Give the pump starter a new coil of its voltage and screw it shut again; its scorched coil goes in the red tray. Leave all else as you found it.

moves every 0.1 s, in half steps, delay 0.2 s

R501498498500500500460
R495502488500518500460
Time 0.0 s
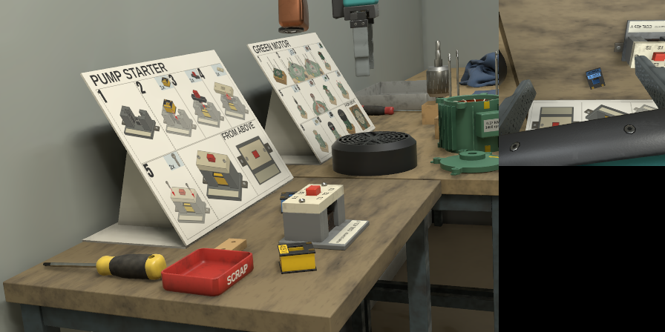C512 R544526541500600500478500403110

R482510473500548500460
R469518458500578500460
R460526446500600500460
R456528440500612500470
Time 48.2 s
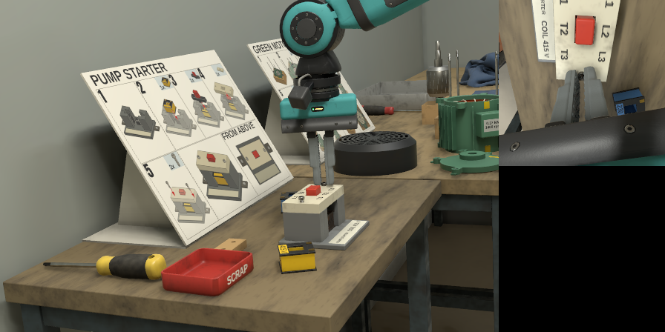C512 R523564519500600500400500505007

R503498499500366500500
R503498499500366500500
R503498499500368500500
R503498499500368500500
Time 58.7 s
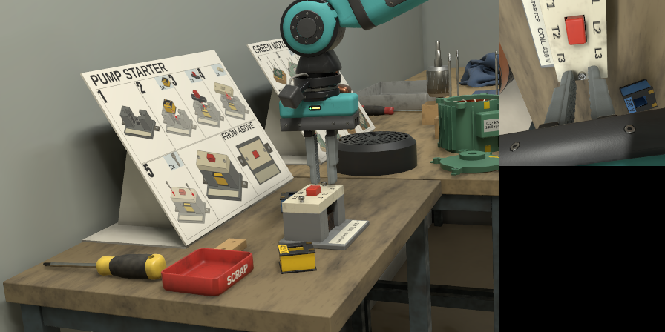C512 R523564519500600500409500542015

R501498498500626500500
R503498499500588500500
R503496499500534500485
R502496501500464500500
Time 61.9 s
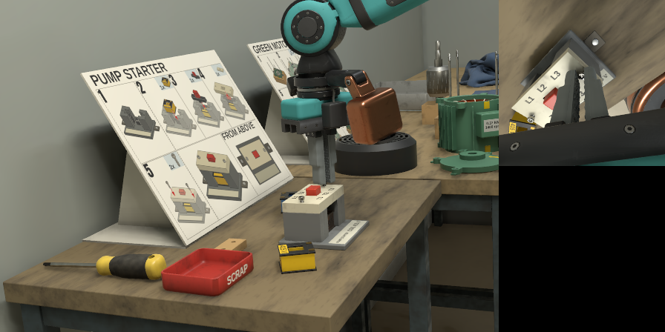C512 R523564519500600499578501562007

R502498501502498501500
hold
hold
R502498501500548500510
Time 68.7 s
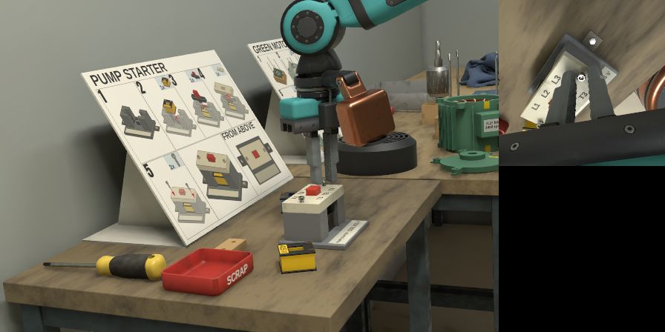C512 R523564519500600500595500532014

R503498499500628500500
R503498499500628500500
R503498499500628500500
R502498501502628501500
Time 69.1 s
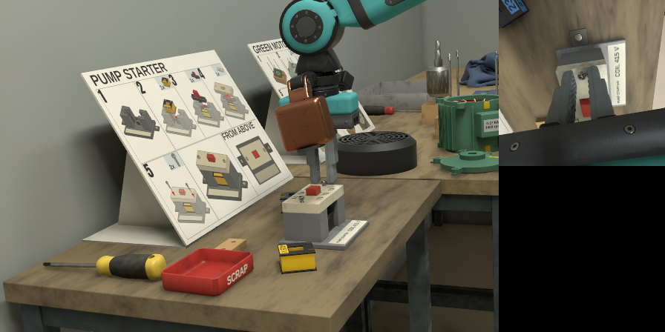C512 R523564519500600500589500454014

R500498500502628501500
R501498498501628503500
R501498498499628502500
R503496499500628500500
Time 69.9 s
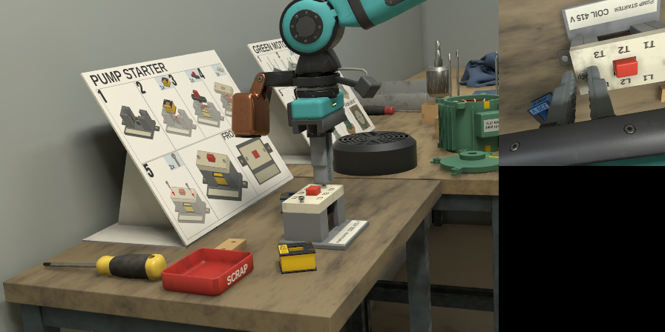C512 R523564519500600500450500413014

R500498500500628500500
R500498500500628500500
R501498498501628498500
R503498499501628498500
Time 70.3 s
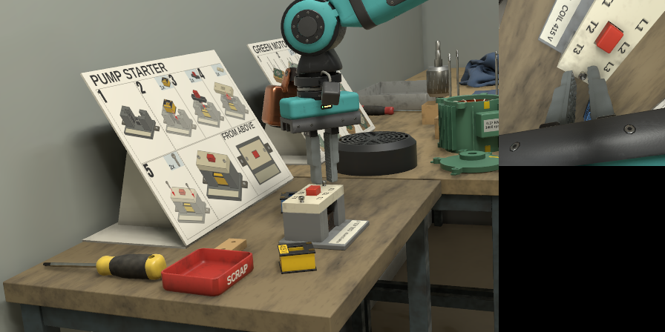C512 R523564519500600500403500476014

R503498499501628498500
R500496500500628500500
R501496498500628500500
R501498498500628500500
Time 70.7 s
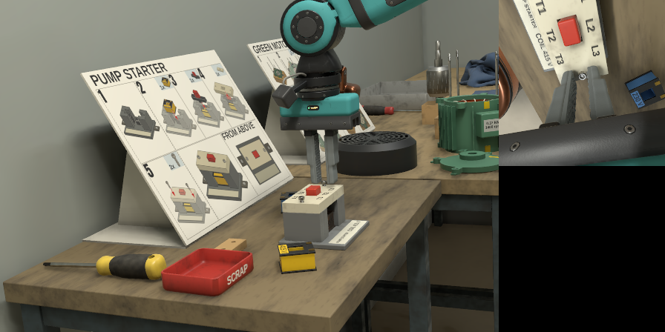C512 R523564519500600500415500553014

R503498499500628500500
R502498501500620500500
R502498501500584500500
R501498498500534500485
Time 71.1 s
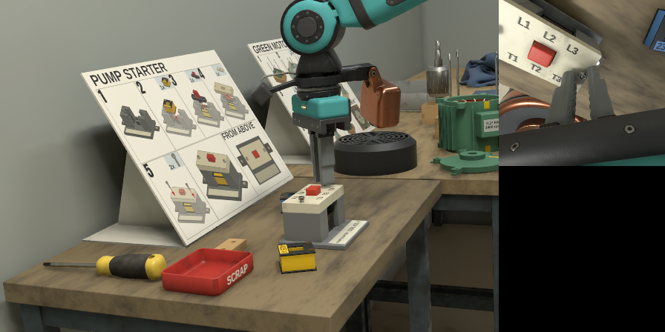C512 R523564519500600500480500598014

R501498498500466500500
R501496498500410500500
R503496499498378499500
R503496499500368500500
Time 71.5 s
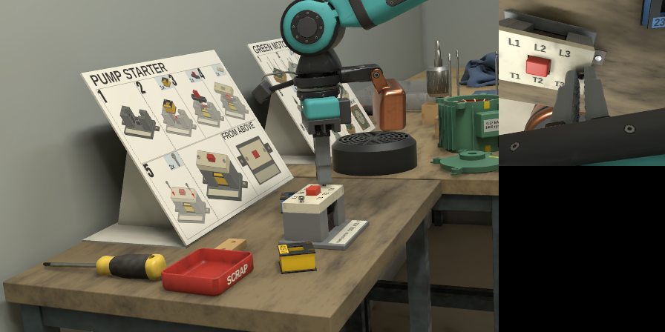C512 R523564519500600500492500600007

R503496499500366500500
R503496499500366500500
R501496498500368500500
R503496499500368500500
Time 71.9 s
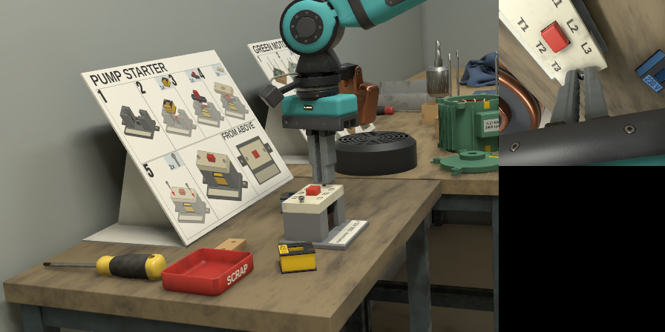C512 R523564519500600500422500562007

R503496499499368502500
R503496499499368502500
R503496499499368502500
R503496499500366500500
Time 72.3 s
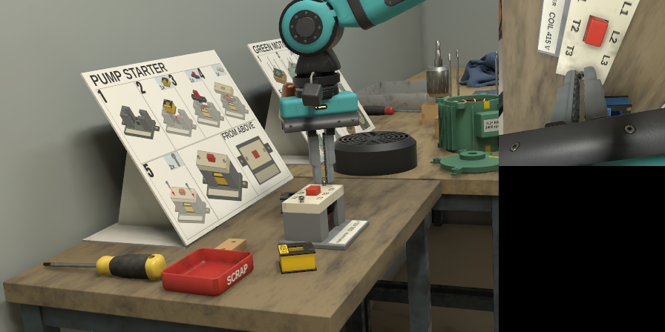C512 R523564519500600500401500484007

R503496499500366500500
R503496499500368500500
R503496499500368500500
R503496499500368500500
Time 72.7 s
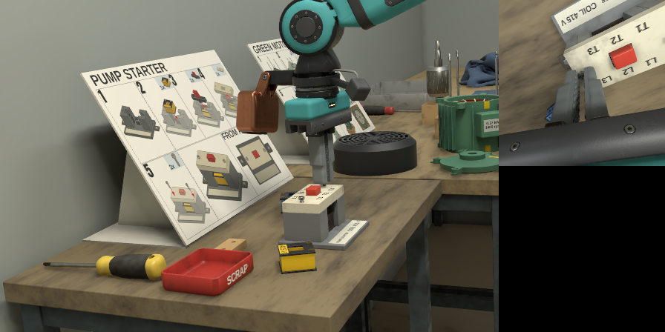C512 R523564519500600500446500416007

R503496499500366500500
R503496499498366499500
R503496499498368499500
R503494499498368499500
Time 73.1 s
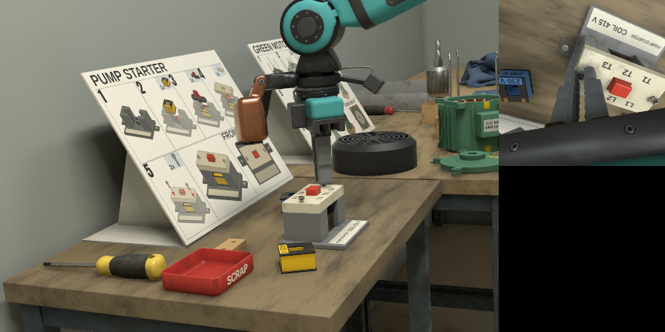C512 R523564519500600501526501403007

R503494499500368500500
R503494499500368500500
R503494499500368500500
R502494501500366500500
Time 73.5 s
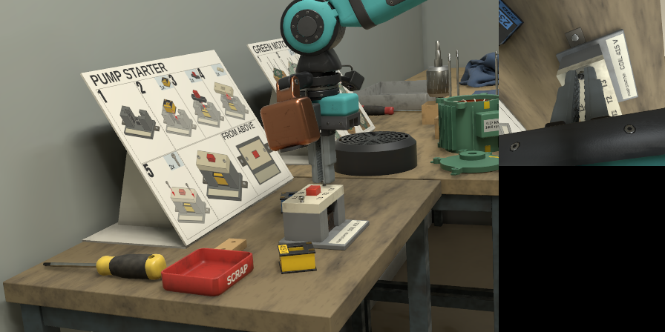C512 R523564519500600500589500454007

R502494501501366498500
R502498501501368498500
R503500499501368498500
R503498499500376500500
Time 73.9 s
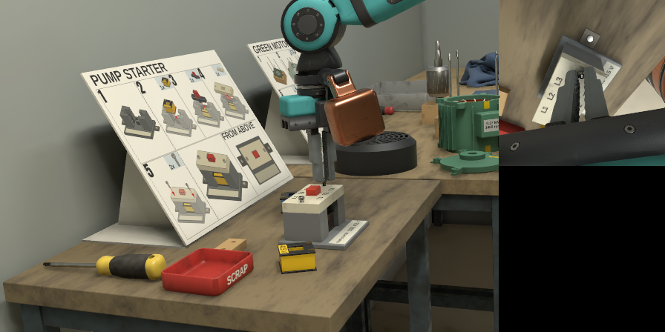C512 R523563519500600500594500535007

R503498499500414500500
R500498500500458500500
hold
hold
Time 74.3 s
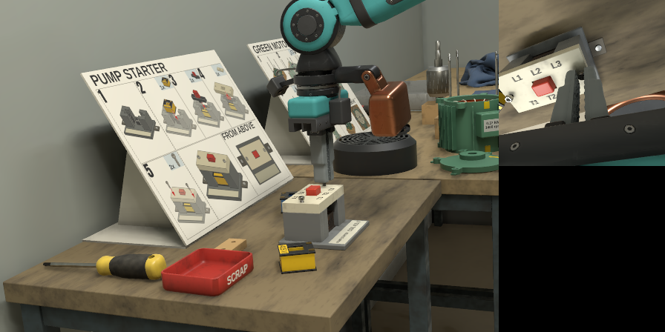C512 R523563519500600500552500585007

R503496499
hold
hold
hold
hold
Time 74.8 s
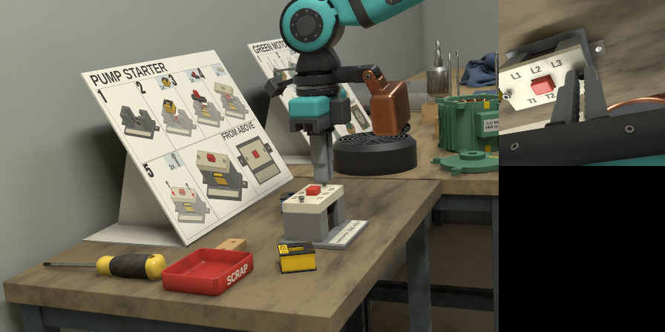C512 R523563519500600500550500586007

hold
R503496499500500500510
R503496499500500500509
hold
R503498499
R500488496500506500500
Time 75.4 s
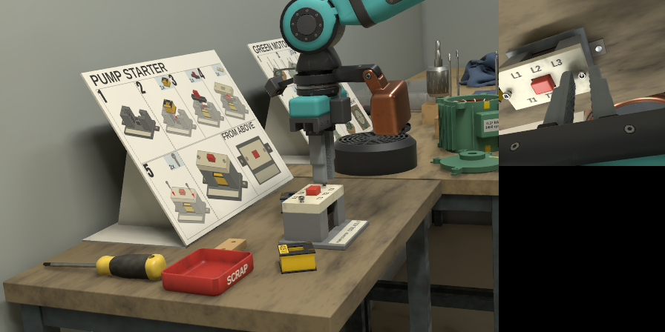C512 R523563519500600499550500586016

R499472493500520500500
R495464487502546501500
R492472480502580501500
R488488474500606500540
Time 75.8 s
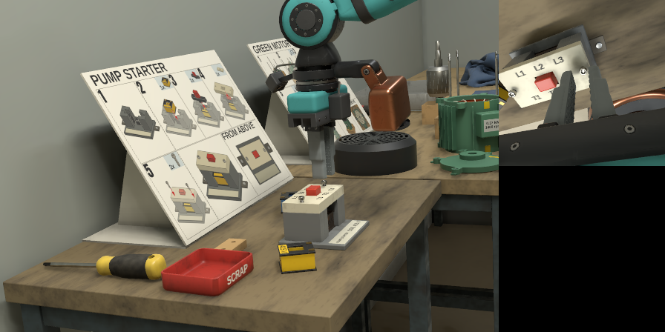C512 R523560518500600500557500582016

R487496471500618500540
R487498471500622500540
R488498470499622502530
R487508471499614502500
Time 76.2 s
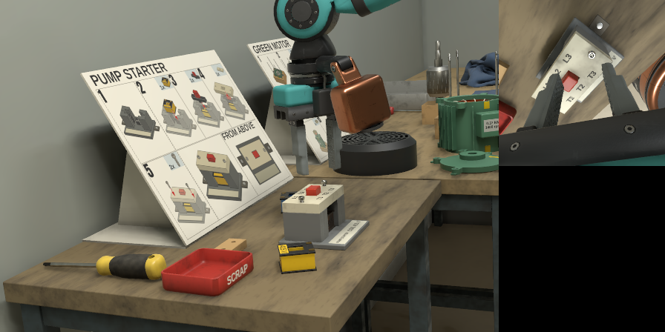C512 R520558514500600500595500532054

R489524477499596502500
R493538483500568500500
R498546490500536500500
R502540496
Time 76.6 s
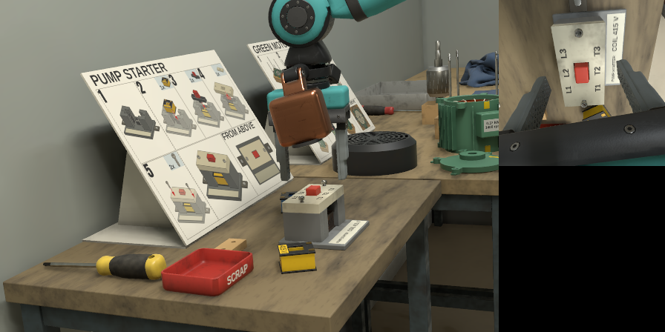C512 R518561509500600500594500466073

R503524499499502502500
R503506499499500502472
hold
hold
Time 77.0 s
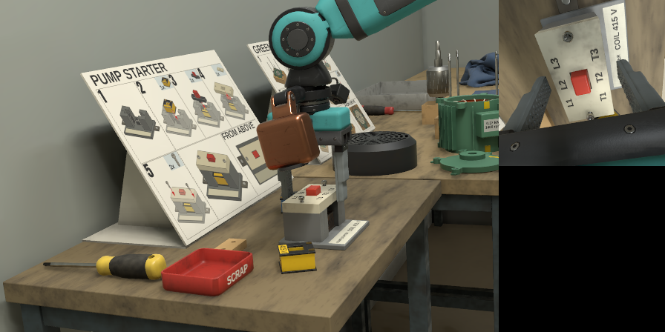C512 R518567508500600500590500456073

R500498500
hold
hold
hold
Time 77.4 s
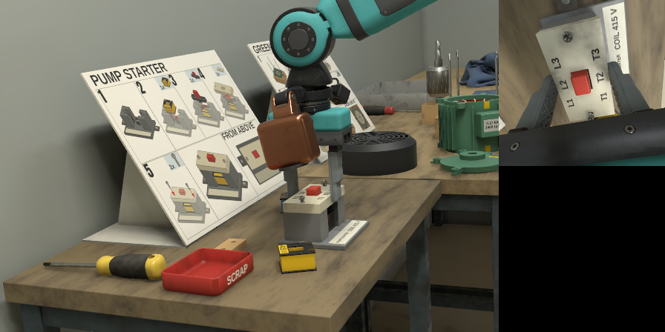C512 R518567508500600500590500456055

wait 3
R502500501
hold
hold
R500474500
R500446500
R493424505
R479424514
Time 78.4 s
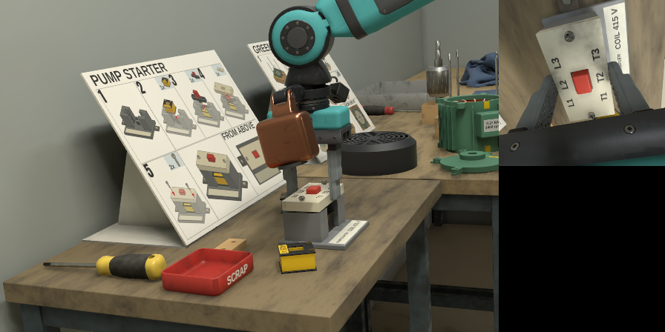C512 R518566509500600500590500456055

R446448536
R419476556
R410512565
R420540558
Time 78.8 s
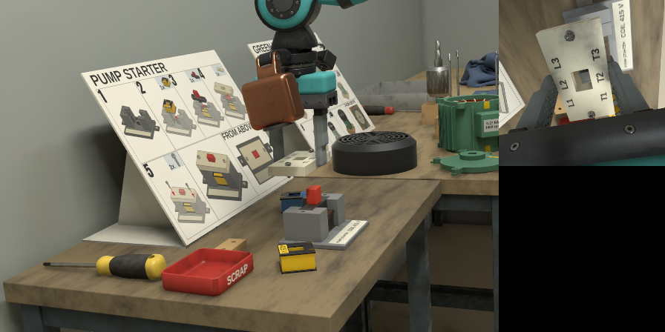C512 R512554512500600500590500456055

R451568536
R479588516
R496598503
R503592499
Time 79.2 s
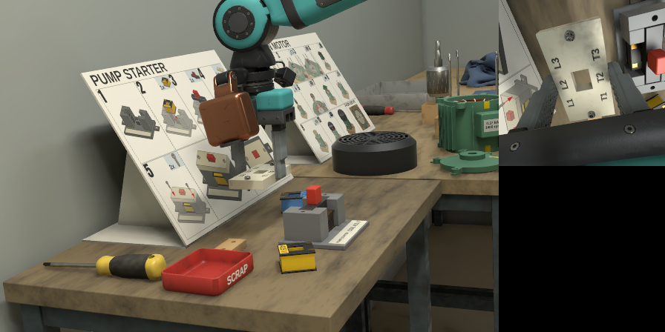C512 R498562521500600500590500456055

R503570499
R503544499
R501518498
hold
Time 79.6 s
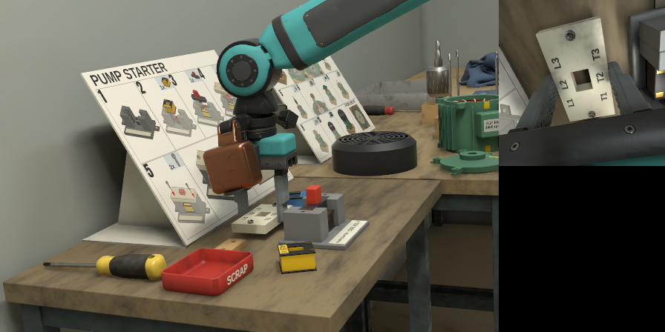C512 R498578522500600500590500456055

hold
R502498501
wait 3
R503498499500500500515
hold
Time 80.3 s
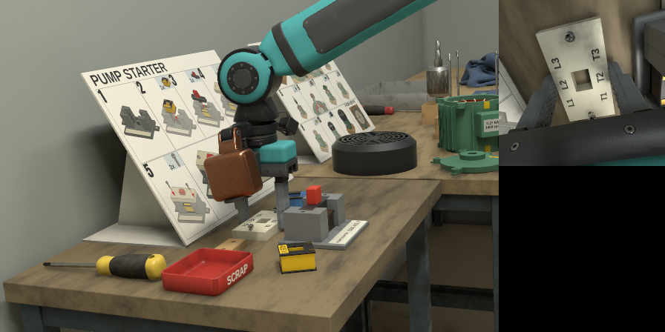C512 R498580522500600500590500456055

hold
hold
R501482498
R501458498
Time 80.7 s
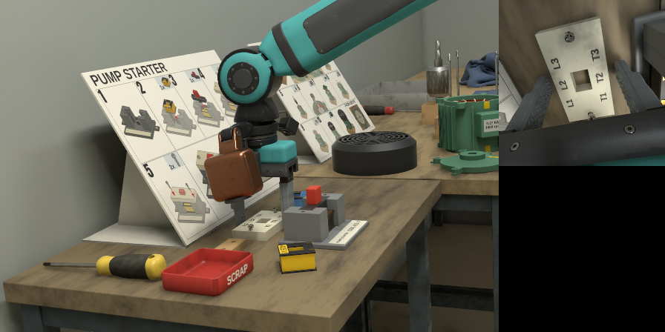C512 R499580522500600500590500456070

R501428498
R500410500
R510406494
R526414484
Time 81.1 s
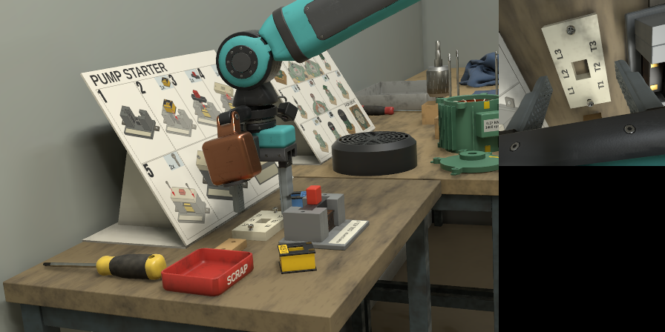C512 R498572521500600500590500456070

R551434465
R575462448
R587496441500500500466
R581524444
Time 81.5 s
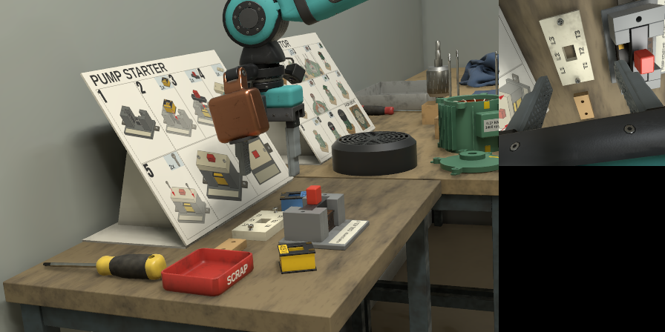C512 R504558518500600500590500456070

R560544460
R531550478
R513540491
R504524497
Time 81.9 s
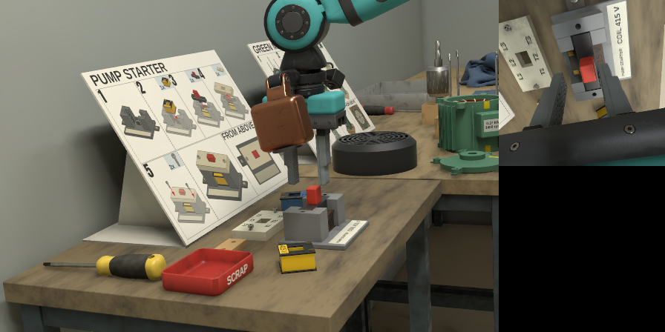C512 R517563509500600500590500456036

hold
hold
R502496501500500500472
hold
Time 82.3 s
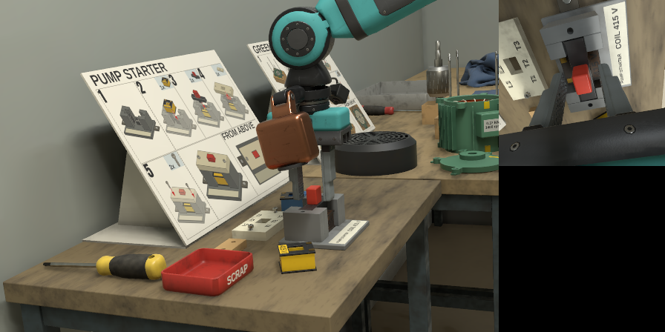C512 R518567508500600500590500456036

hold
hold
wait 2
R503472499
R504444502
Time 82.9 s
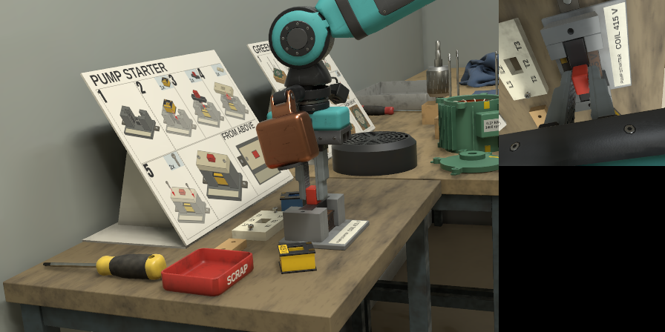C512 R518567509500600500590500456015

R509426513
R520428532
R537452565
R553472596
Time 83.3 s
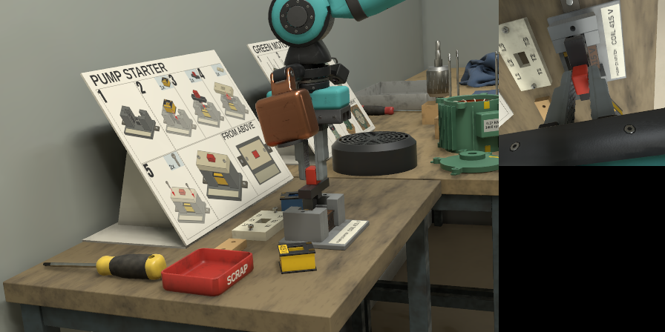C512 R518558510500600500590500456015

R564492614
R564504614
R552532593
R536562563
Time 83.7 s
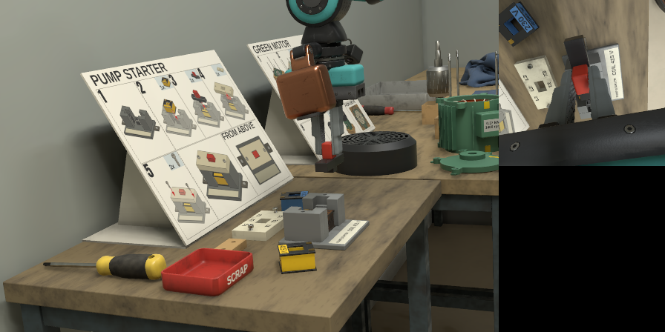C512 R527554527500600499590500456015

R520588532
R508590511
R504572502
R503546499
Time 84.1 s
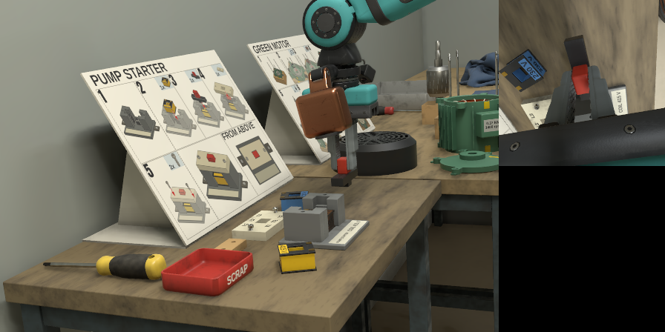C512 R533566537500600500590500456015

hold
R503504499
hold
hold
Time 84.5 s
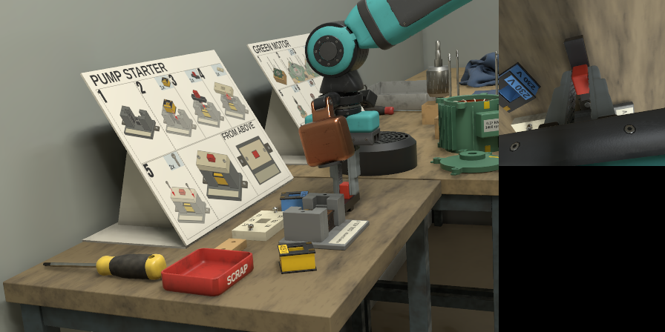C512 R533574538500600500590500456015

R501498498500500500515
hold
hold
hold
R501482498
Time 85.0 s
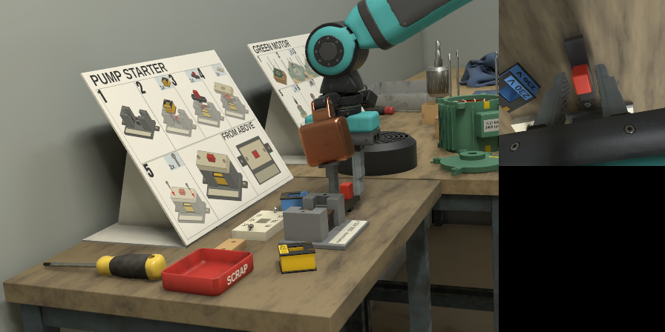C512 R533574538500600500590500456030

R501456498
R495436487
R484434465
R467448437
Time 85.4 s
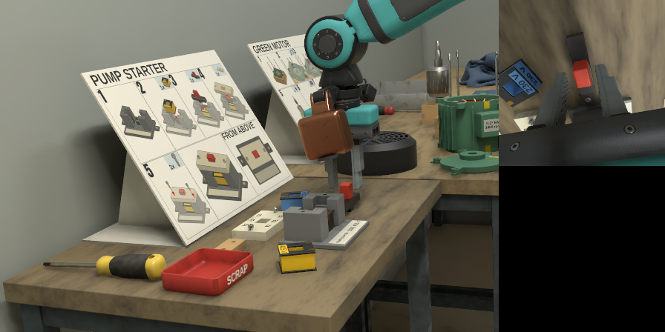C512 R533570537500600500590500456030

R452472412
R444488396500500500532
R442498391
R450518404
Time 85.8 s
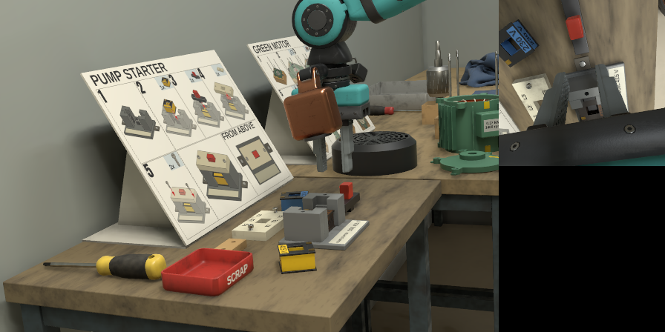C512 R527562526500600500590500456032

R465550427
R479570456
R492568480
R499548493
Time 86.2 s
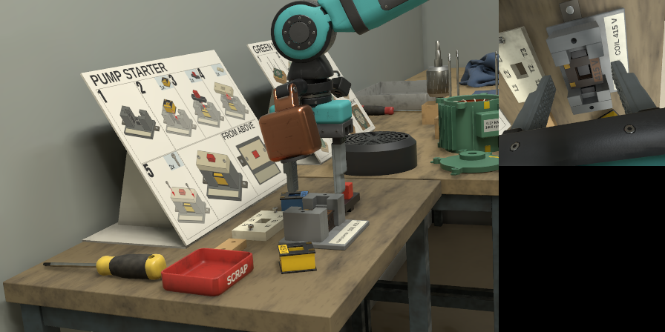C512 R518567510500600501590500456062

R501522498
hold
hold
R502498501500500500474
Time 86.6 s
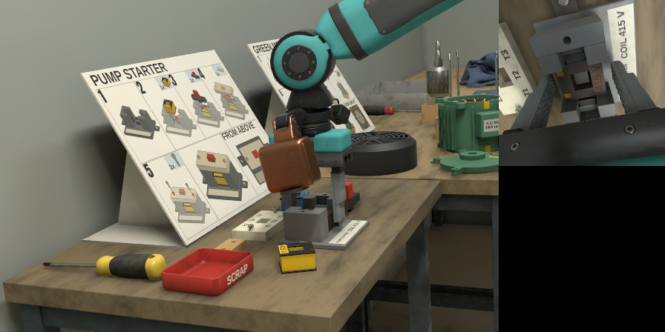C512 R518575508500600500590500456062

hold
hold
hold
hold
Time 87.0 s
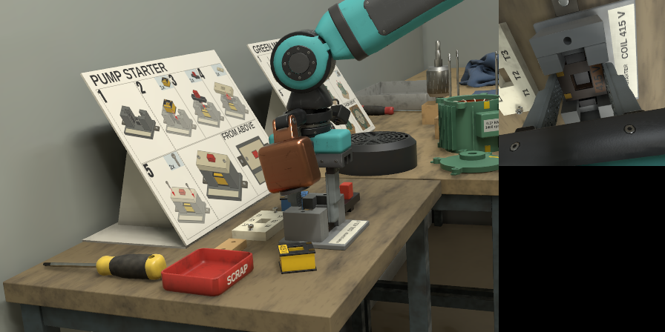C512 R518575509500600500590500456045

hold
R501474498
R501448498
R503422499
R499416497
R481428479
R458448459
